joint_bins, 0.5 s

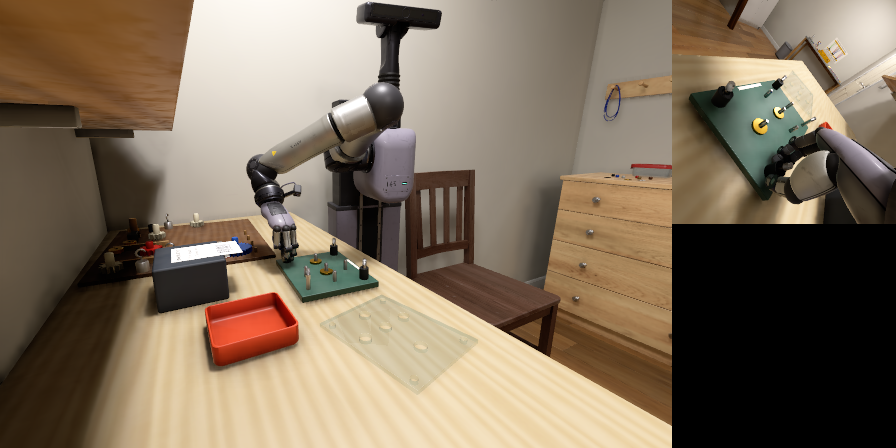R joints 113 -4 -72 132 -71 90 41, 310 -373 811, 0 0 -100, 98 18 0, 11, tips 12 27 104, 20 51 105, 5 50 105, -8 36 47. Torso joints 644. Base. Camera 945 -478 1043, -92 32 -25, 33 95 0

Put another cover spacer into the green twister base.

140 120 110 129 109 133 140 68 127 120 129 129 135 129 128 135 129 128 128 128 128 128 128 128
